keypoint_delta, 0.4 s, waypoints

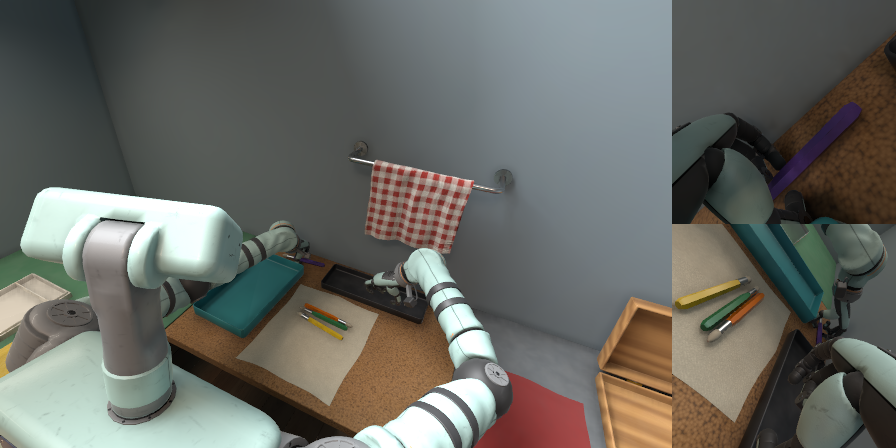R 150 679 673, 7 99 13, -84 -1 55, 30, tips 13 10 91, 13 69 91, 5 36 62. L -85 759 915, 2 100 4, -33 4 -94, 13, tips 14 -21 90, 14 -56 92, 5 -37 62. Base. Camera 1559, 2 55 84, 100 -4 0

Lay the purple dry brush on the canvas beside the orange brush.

R501502503496500502503500497t500500500i500500500m500500500 L503505508494498486497501494t501498500i500497501m500500500 B500500500
